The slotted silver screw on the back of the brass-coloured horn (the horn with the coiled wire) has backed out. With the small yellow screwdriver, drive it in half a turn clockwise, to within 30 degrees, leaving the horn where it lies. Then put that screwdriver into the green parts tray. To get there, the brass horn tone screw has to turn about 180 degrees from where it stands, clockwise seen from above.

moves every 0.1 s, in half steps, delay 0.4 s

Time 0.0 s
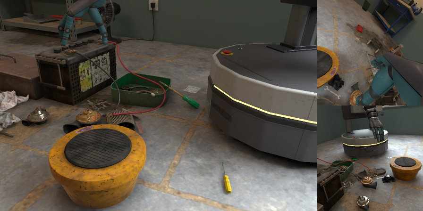C527 R445541437500600500406500466093t515490622i521603619m504605623r487605619l472601598e493484454

hold
Rm500499500
Ri498500500m500485501r500493502l500498501
Ri496500500m500461494r500464501l501481507
Ri495500500m501442477r501441485l504457503
Rm502447465r503437465l509439482
Rm502468470r505459461l509450468
Ri499500500r503483470
Rm501497493r501497490l503491483
Rm500499497r500499493l502498494
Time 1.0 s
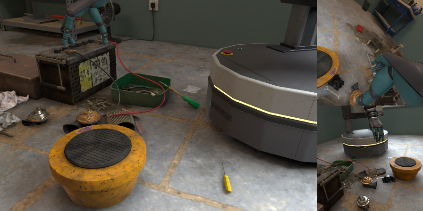C527 R445541438500600500406500466087t515490622i519603619m504580622r487585623l472592603e493484454

R505504493502496499500t500504500i500497501l501499497
R513510482504490495500t500507500i500494502l501500498
R524516469507480492500t500510500i499491503
R536522456511472490500t500511500i499490503
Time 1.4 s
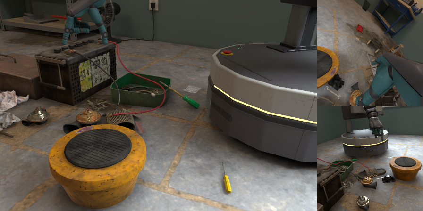C527 R445541438500600500406500467065t515490622i516603619m506537588r491532581l481533574e493484454

R544524450512468489500t500512500i499489502
R546524449511466487500t500512500i500489502
R545522452511466487500t500510500i500489501
R546522454511466487500t500507500i500490501
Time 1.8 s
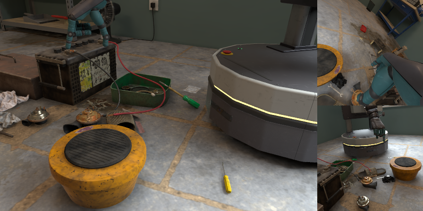C527 R448543434503600504409504459056t515497622i516598620m506537587r491532578l482532571e493484452

R547520455510466488500t500506500i500490500
R547520457508466489500i500490500
R548518459508466489500t500505500i500492500
R549516461508466489500t500506500i500494500
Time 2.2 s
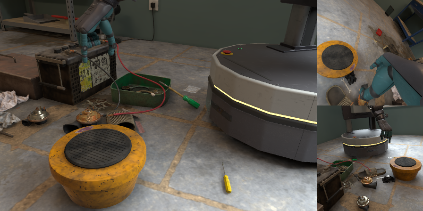C527 R458548424509599514422516439035t515510622i515585623m506536587r491532578l482532570e495486443

R548516462507466487500t500508500i500495500
R548514463507464487500t500508500
R549514465505464488500t500498500i500497500
R550512467506466490500t500506498i501489498m500499498r500499498l501500499
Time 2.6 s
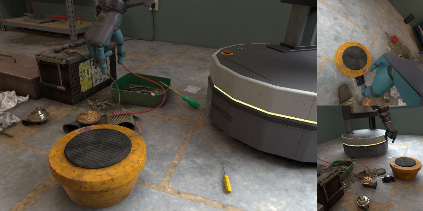C527 R468552415511596524441526423023t515516622i515573623m506536587r491532578l482532570e498488434

R550512467505466488500t500502500i499500500m501500500r500499500l500500501
R549512468505464488500t500504499i500499500m501500500l500500501
R550510470503464489500t501509498i501494499m500499498r500499497l501500499
R549508472503466489500t500501500i500503500m499500501r500500499l501500500
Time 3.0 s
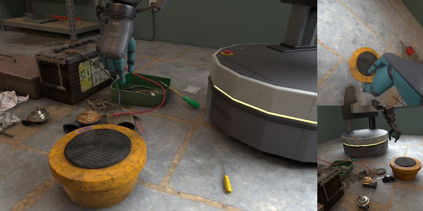C527 R479555408511594533465534413013t515524622i515568623m506536587r491532578l482532570e501490426

R550508474502466487500
R550508474502466487500
R550506474501464488500
R550506474501464488500
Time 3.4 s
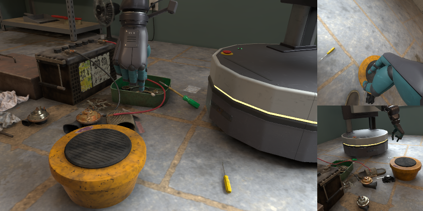C527 R490557401509592539492540409008t515527621i516564622m507536586r491531578l482532570e504492418

R550506478500466487500
R550506478500466487500
R548504479500466487500
R549502481500466487500
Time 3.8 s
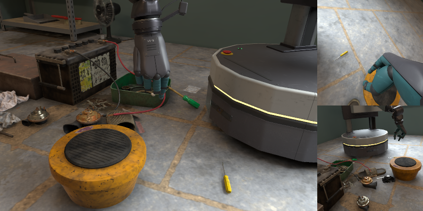C527 R499559396506590543516541410009t515527622i515568623m506536587r491531578l482532570e509494410

R550502483498466488500
R550502483497466486500
R550502483497466486500
R546500485497466486500
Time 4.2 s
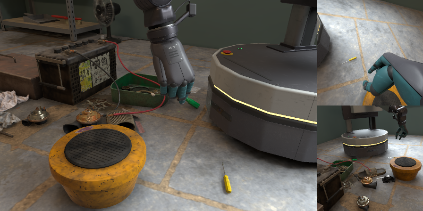C527 R511560391502590544545539420010t515527622i515568623m506536587r491531578l482532570e513496403

R548500484497466486500
R547500487496466484500
R548500488496466484500
R548498488496468484500
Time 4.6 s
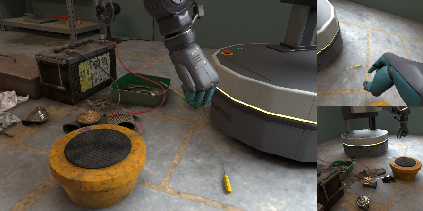C527 R521561387499590543565533432010t515527622i515568623m506536587r491531578l482532570e518498397

R546498489496468484500
R546498489495468482500
R547498491495468482500
R547496491495468482500
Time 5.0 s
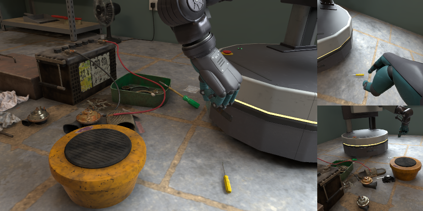C527 R532561384498592540586522453010t515527622i515568623m506536587r491531578l482532570e524500390

R540496495496472484500
R531498495497480486500
R517498498497488490500
R506500499
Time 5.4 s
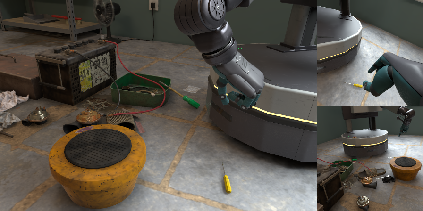C527 R543560381499593536596510475010t515527622i515568623m506536587r491531578l482532570e530502384

hold
hold
hold
R500502500
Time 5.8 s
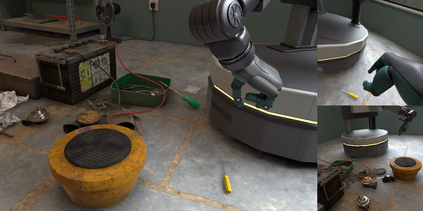C527 R550560380502594534600501490010t515527622i515568623m506536587r491531578l482532570e535503380

R500510500e500510500
R500520500e499522498
R498532501e500534500
R498540501e499542498
R500548500e499550498
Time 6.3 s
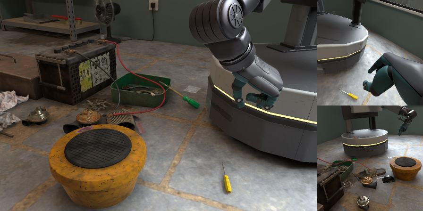C527 R550560380503594534600500491010t515527622i515568623m506536587r491531578l482532570e535504380

R500558500e501556497
R500558500e499556498
R498554501e499554498
R498546501e499548498
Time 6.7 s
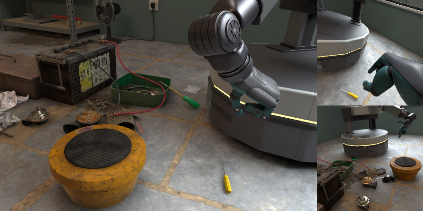C527 R550567380503594534600500491010t515527622i515568623m506536587r491531578l482532570e535510380

R500542500e500544500
R500544500e502546499
R500546500e502548499
R500546500e500546500
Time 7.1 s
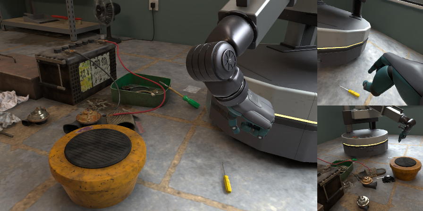C527 R550579380503594534600500491010t515527622i515568623m506536587r491531578l482532570e535522380

R500540500e500542500
R500542500e500544500
R500544500e500546500
R498546501e502548499
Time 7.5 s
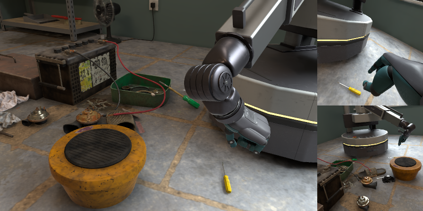C527 R550589380503594534600500491010t515527622i515568623m506536587r491531578l482532570e535532380

R498544501e502546499
R500544500e500546500
R500542500e502544499
R500538500e502540499
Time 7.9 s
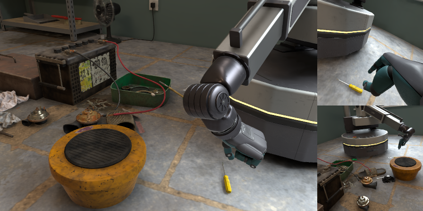C527 R550597380503594534600500491010t515527622i515568623m506536587r491531578l482532570e535542380

R500528500e502530499
R500516500
hold
hold
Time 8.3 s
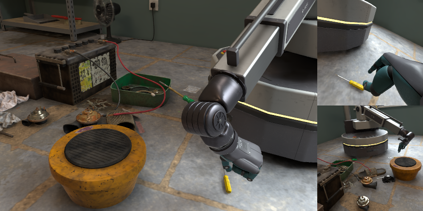C527 R550608380503594534600500491010t515527622i515568623m506536587r491531578l482532570e535551380

hold
hold
R493516508
R487532514
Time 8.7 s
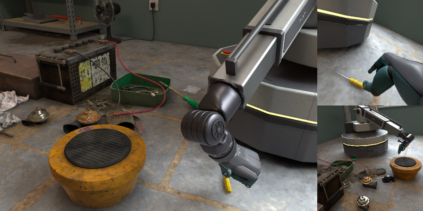C527 R550611380503594534600500491010t515527622i515568623m506536587r491531578l482532570e535555380

R487540514
R489540510
R494534505
R496524502
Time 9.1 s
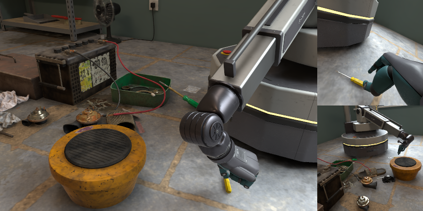C527 R549614381503594534600500491010t515527622i515568623m506536587r491531578l482532570e534556380

R500512500
R500504500
hold
hold
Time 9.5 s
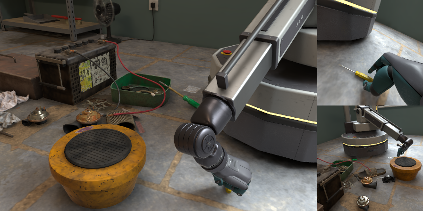C527 R547622383503594534600500491010t515527622i515568623m506536587r491531578l482532570e532564382

R500502500
R500506500
R500508500
R500508500
R500500500
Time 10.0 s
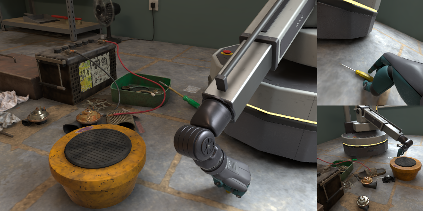C527 R547623383503594534600500491010t515527622i515568623m506536587r491531578l482532570e532565382

hold
hold
hold
hold
hold
